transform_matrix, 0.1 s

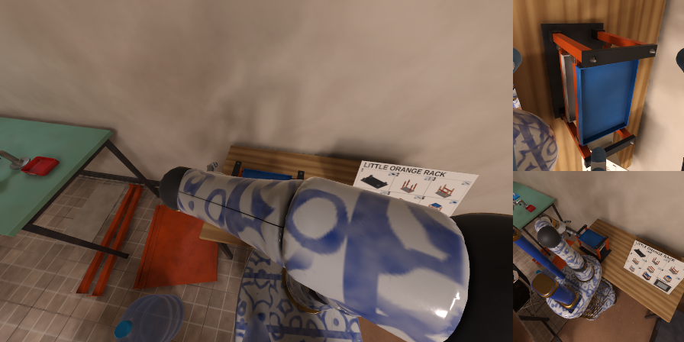R 274 276 1087, 50 -4 -87, 70 -56 43, 142, tips 0 -82 147, 71 41 146, -71 41 146. Base. Camera 13 156 1554, 58 4 -81, 7 -100 0
matrix: 0.504 0.704 0.500 0.274 0.826 -0.562 -0.042 0.276 0.251 0.434 -0.865 1.087; gripper: 0.142; thumb: 0.000 -0.082 0.147; index: 0.071 0.041 0.146; middle: -0.071 0.041 0.146
base: 0.000 0.000 0.000

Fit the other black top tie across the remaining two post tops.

done
